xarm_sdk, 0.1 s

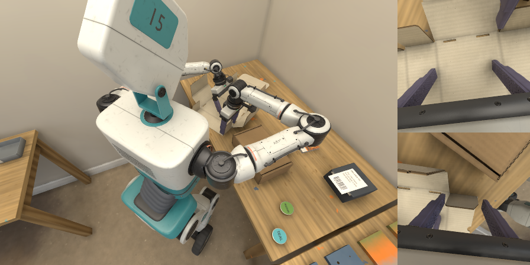R 392 -96 51, 1 10 -99, -99 14 0, 84. L 534 -32 19, -6 -42 -90, -99 14 0, 128. Base. Camera -163 -337 794, 47 37 -80, 56 -83 -6
right.set_servo_cartesian([391.8, -95.9, 50.9, 180.0, 6.0, -98.2])
right.set_gripper_position(561)
left.set_servo_cartesian([534.2, -31.9, 18.6, -180.0, -25.3, -98.2])
left.set_gripper_position(847)
base.move(0.0, 0.0, 0.0)

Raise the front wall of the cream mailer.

right.set_servo_cartesian([398.8, -96.9, 51.9, 179.9, 6.0, -98.2])
left.set_servo_cartesian([534.1, -32.0, 4.6, -179.9, -24.9, -98.0])
base.move(-0.1, 0.0, 0.0)
